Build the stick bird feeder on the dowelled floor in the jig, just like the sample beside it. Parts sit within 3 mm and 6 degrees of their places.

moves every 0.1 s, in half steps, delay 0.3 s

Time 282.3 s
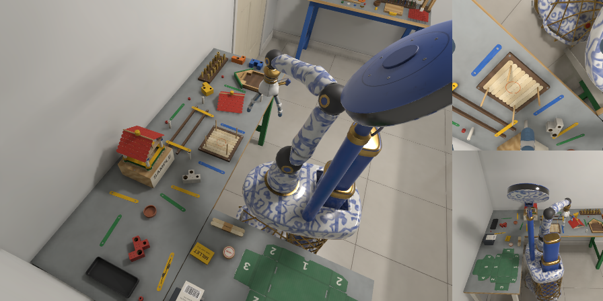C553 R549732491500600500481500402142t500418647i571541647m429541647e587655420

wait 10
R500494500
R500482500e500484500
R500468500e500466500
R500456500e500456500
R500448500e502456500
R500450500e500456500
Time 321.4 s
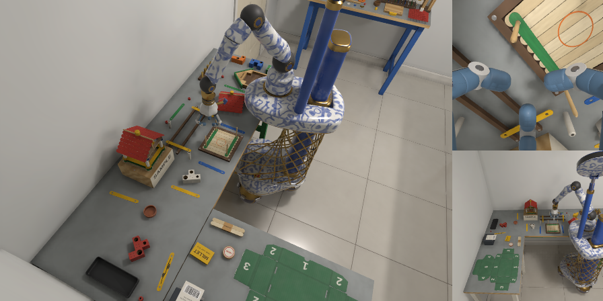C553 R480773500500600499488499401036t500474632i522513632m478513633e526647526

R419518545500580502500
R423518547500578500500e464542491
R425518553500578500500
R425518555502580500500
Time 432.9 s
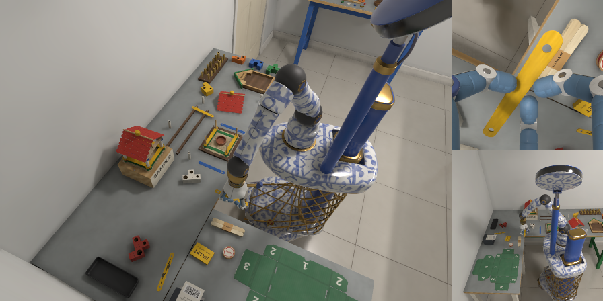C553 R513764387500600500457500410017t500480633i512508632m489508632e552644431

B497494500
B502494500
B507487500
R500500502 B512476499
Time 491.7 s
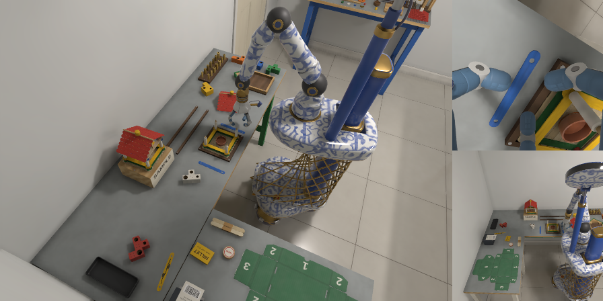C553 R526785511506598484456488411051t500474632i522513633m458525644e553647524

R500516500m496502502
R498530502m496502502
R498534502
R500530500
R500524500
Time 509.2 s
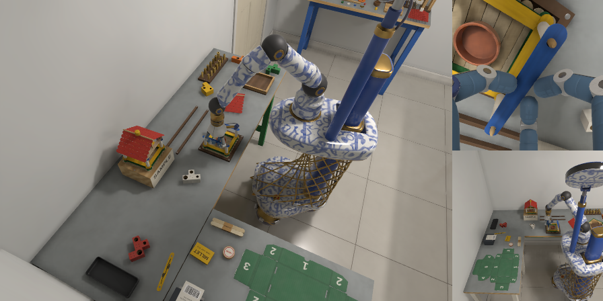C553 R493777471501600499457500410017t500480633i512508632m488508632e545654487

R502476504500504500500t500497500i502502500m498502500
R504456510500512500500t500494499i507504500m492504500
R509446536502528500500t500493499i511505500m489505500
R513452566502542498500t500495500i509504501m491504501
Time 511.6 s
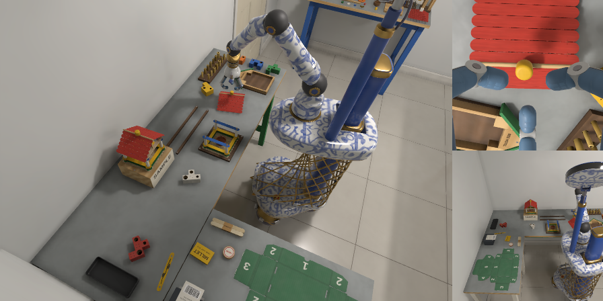C553 R513768566500600500421500561040t500472633i524514633m476514633e550648521

hold
hold
R502516496
R504534494502502500500
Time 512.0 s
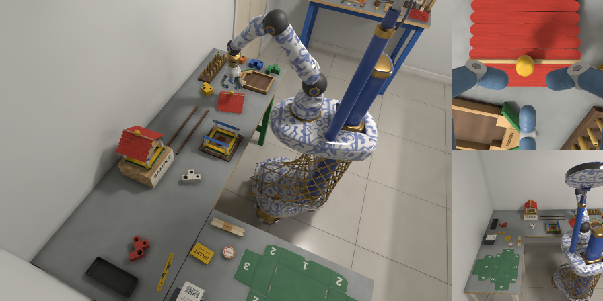C553 R513768566500600500422500562040t500472633i524514633m476514633e550649521

R504544496
R502546498
R500538500
R500528500
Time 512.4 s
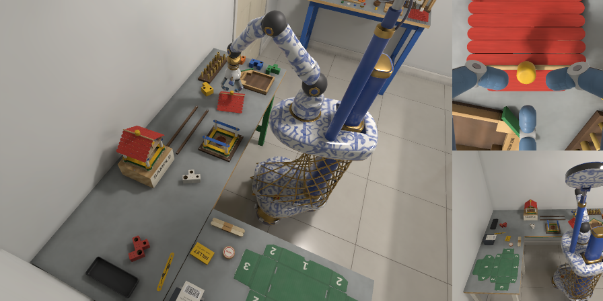C553 R513774566500600501422500563040t500472633i524514633m476514633e547651522

R500516498
R502506500
hold
hold
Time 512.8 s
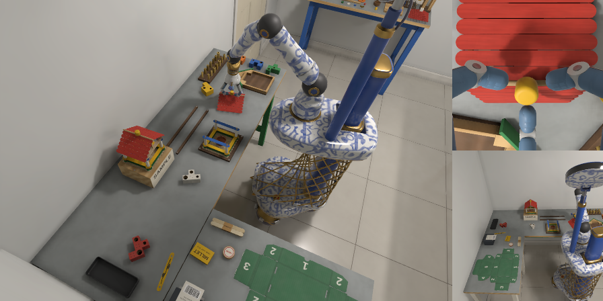C553 R513781565500600501422500563040t500472633i524514633m476514633e545654524

Rt500504500i498499500m503498500
Rt500506500i496498500m504497500
Rm504497500
Rt500504500i496498500m505497500
Rt500503500i496497500m505498500
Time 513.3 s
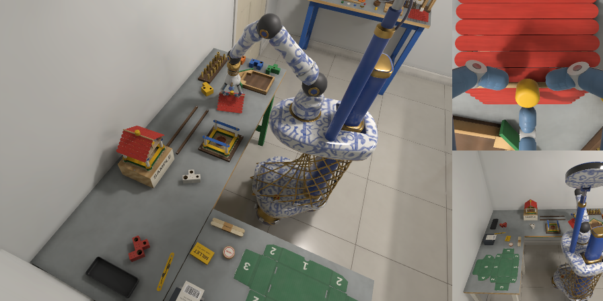C553 R513781565500600501422500563037t500474633i523513633m477513633e545654525

Rt500503500i496497500m505498500
Rt500503500i496497500m505497500
Rt500504500i496498500m504497500
Rt500504500i495498500m505497500
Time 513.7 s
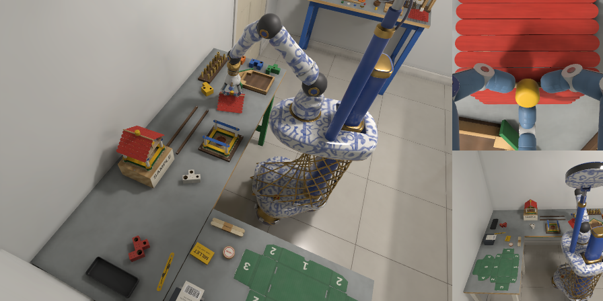C553 R513781565500600501422500563027t500479633i519511633m482510633e545654525

Rt500500499i499500499m501499499
Rt500503497i494497496m506496495
Rt500507495i489494492m511494491
R500498500t500510494i486492490m514492489
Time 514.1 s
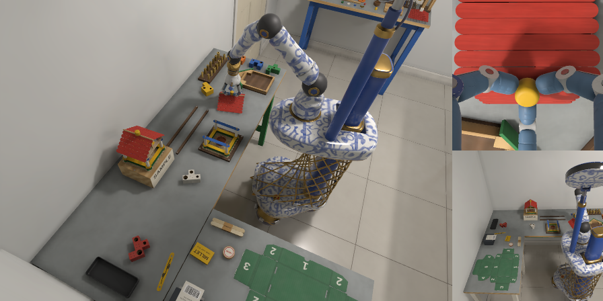C553 R513781566500600501422500563018t500482633i515508633m486508634e545654525

R500492500
R500482500
R500462500
R500438500498502500500
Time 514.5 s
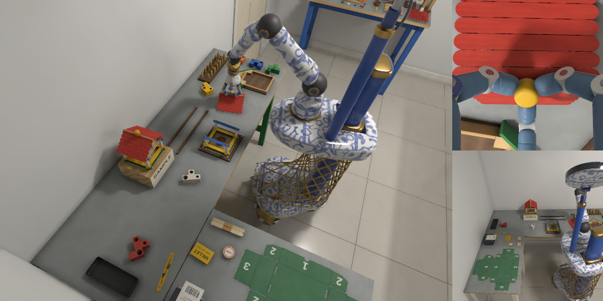C553 R513781565500600501422500563017t500482632i514508632m487507632e545654524

R500412498498506500500m514493490e538460467
R498398494500508500500
R494404468500508500500
R487420440500508498500
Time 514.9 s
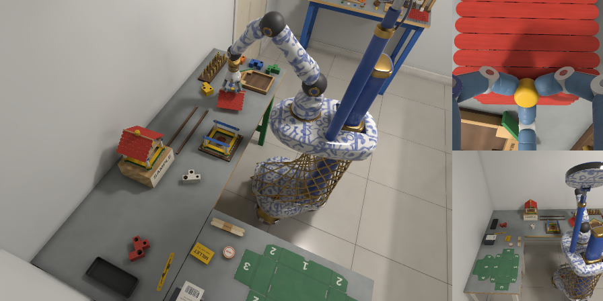C553 R513773565500600500422500563017t500482632i514508632m487507632e548650522

R479452412500508498500
R475482396500508498500
R474498390500508500500
R474500388498508500500
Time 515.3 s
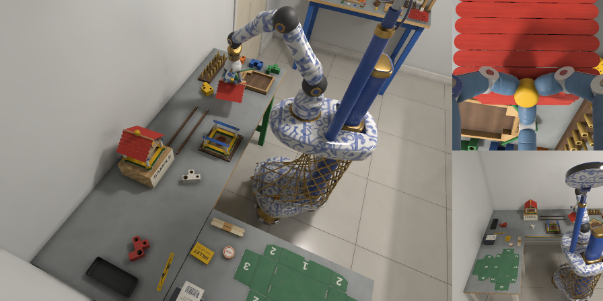C553 R511752557500600500427499568017t500483632i514508632m487507632e560640511

R474502388498506500500
R474502390498506500500
R474502388498508500500
R474500390500508500500e499508450
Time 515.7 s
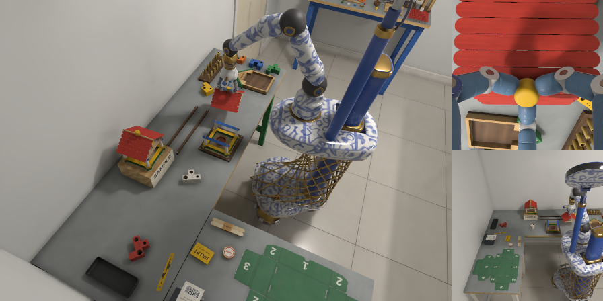C553 R506751536500600501431499572017t500483632i514508632m487507632e562639503

R474500390500508500500e497512448
R474502390498508500500
R474502390498508500500
R474500390498508500500
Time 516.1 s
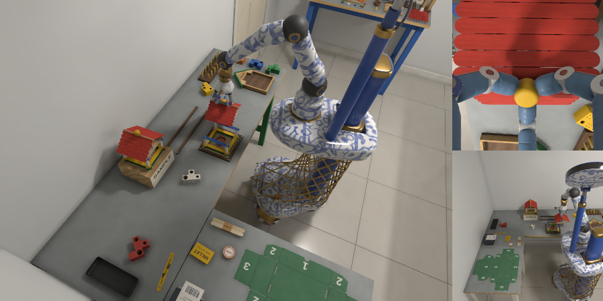C553 R500752510500600501435499576016t500483632i514508632m487507632e563640491

R476500390498506500500
R477500394498506500500
R479502412500506500500
R485502436500504500500
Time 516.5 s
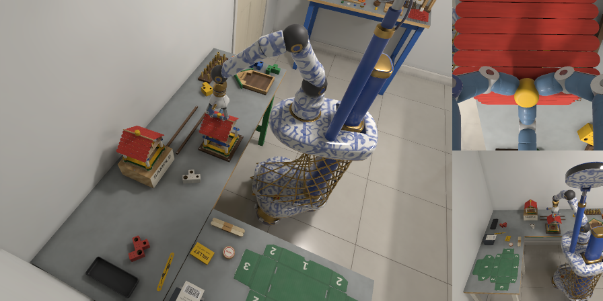C553 R494752489500600501439500580016t500483632i514508632m487507632e562643483

R492500466498502502500
R498498490
hold
hold
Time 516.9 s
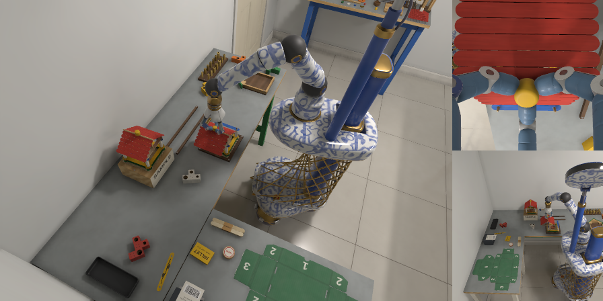C553 R489752469500600501443500582016t500483632i514508632m487507632e559648475

R508500520
R519502542
R521502550
R521504546
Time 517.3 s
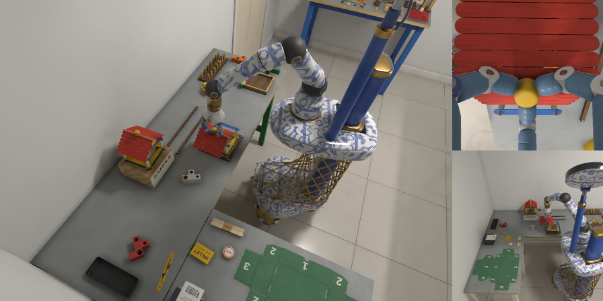C553 R490752469500600500443500582016t500483632i514508632m487507632e560647475

R517504540i487491490
R517504540500500500500
R515502536
R514504530
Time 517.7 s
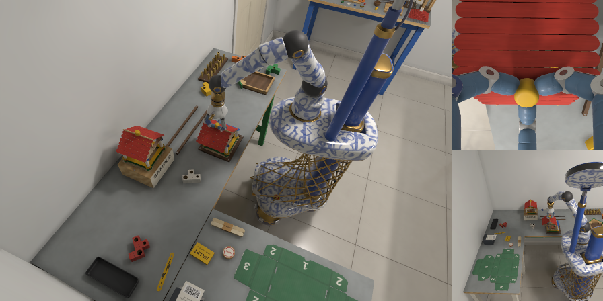C553 R494753478499600500443500582016t500483632i514508632m487507632e562645479

R510506524
R506508518t500506496i491494493m509495494
hold
R502502502
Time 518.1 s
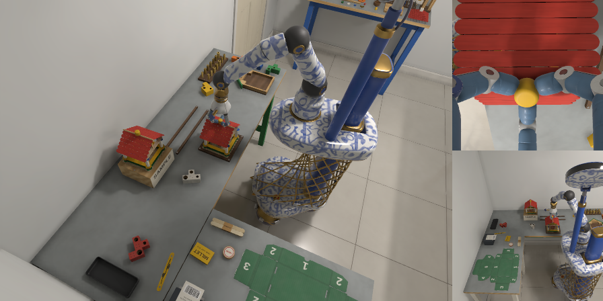C553 R497754486499600499443500582016t500482632i514507632m487507632e563642483

hold
hold
R500500502
R500504502500502500500
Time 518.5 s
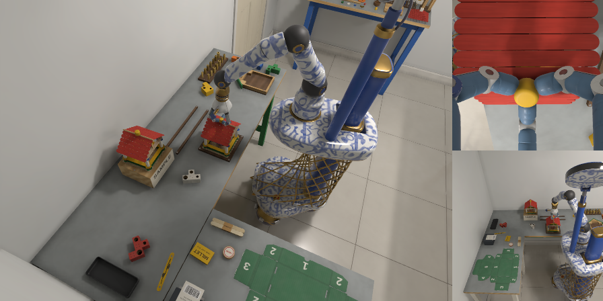C553 R498755488500600499443500582017t500482632i514507632m487507632e563642483

R500508500
R500512500
R500514500
R500514500
R500510500
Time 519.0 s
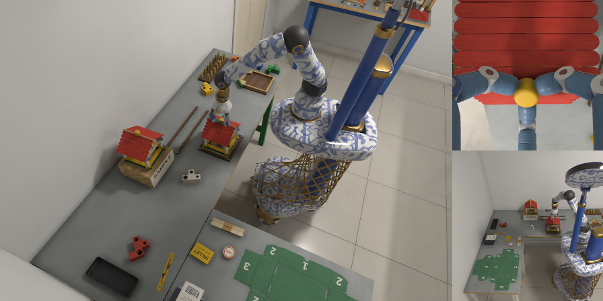C553 R498756488500600500444500583017t500482632i514507632m487507632e562643483

hold
hold
hold
hold
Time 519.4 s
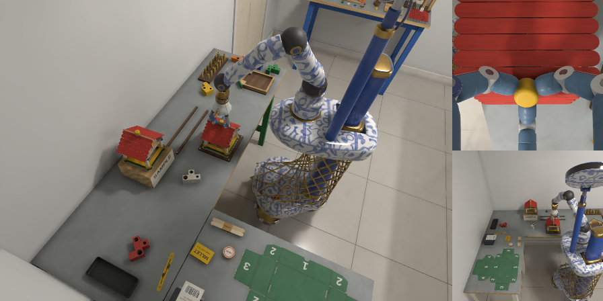C553 R498759488500600500444500583017t500482632i514507632m487507632e560644483

R500498500t500503498i495497497m505498497
R500496500t500500501i499500500m501500500
R500496500t500499500i501500500m499500500e504500494
R500492500t500498500i501501500m499501500
R500476500t500498499i502501499m498501499
R502454500t500497499i502501499m498501499
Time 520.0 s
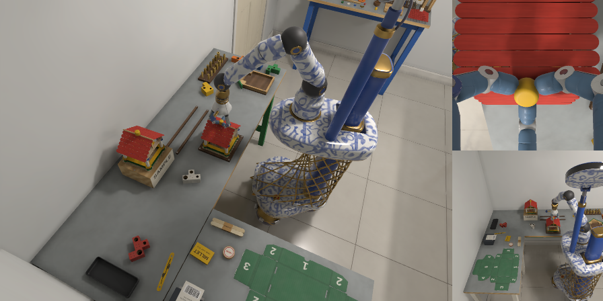C553 R498759488499600499444500583018t500481633i515508633m487507633e561644483

R512434502t500492500i507505500m491505500
R526422506t500488502i511507501m487508501
R550428511t500487507i515509508m484510508
R570442515t500485514i515509513m485509513
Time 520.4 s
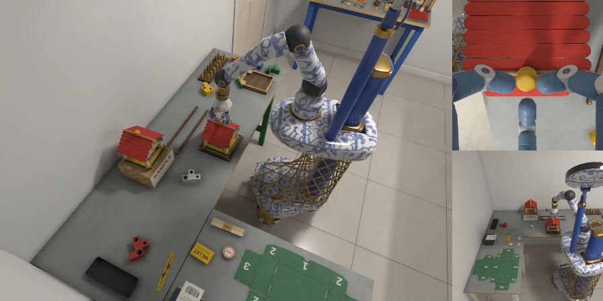C553 R498752488499600499444500583024t500478632i517509632m484509632e564642483

R580454515t500490510
R580458517m495503506
R566468513t500497502
R546478509t500498500
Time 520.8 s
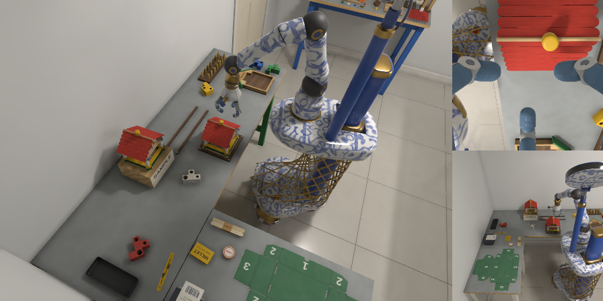C553 R510738490499600499444500583063t500460643i535520642m466520642e578634491

R524488504t500500499
Rt500500499
hold
hold
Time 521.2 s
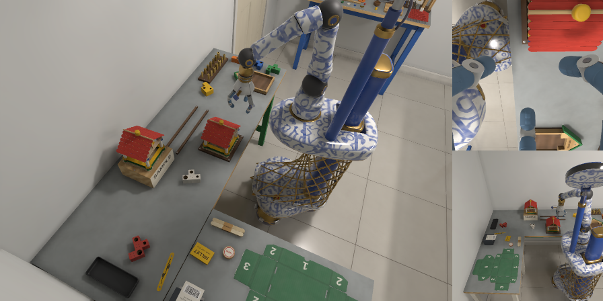C553 R522732492499600499444500583070t500457646i537521645m463522646e593629504

hold
hold
hold
hold
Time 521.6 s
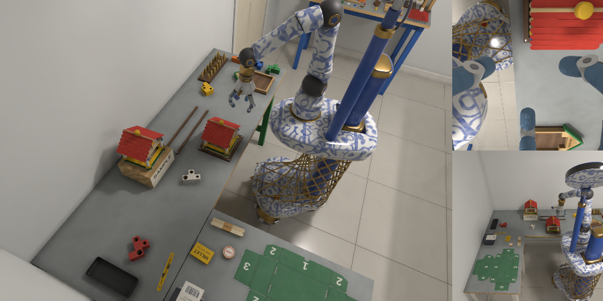C553 R522731492500600499444500583070t500457645i537521645m463522646e593629503

hold
hold
hold
hold
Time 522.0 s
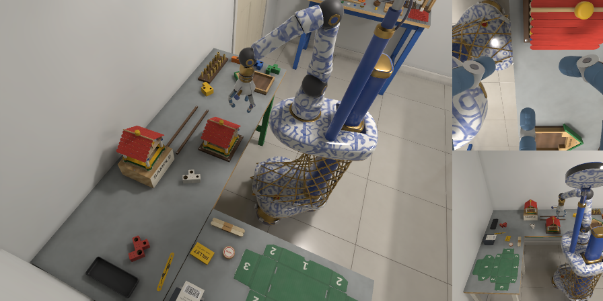C553 R522731492500600499444500583070t500457645i537521645m463522646e593629503

hold
hold
hold
hold
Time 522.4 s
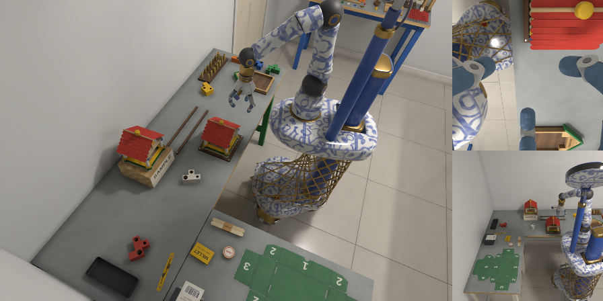C553 R522732492500600499444500583070t500457645i537521645m463522646e593629503

done
